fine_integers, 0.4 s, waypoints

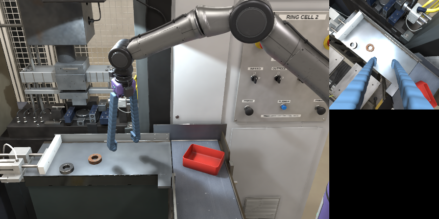R 861 390 120, 17 -6 -98, -21 -98 2, 82. Camera 12 1017 833, 61 -63 -47, -72 -69 0
86150,39009,11987,30740,-3306,2662,8175

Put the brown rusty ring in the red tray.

98031,48208,5932,30627,-4055,3719,8175
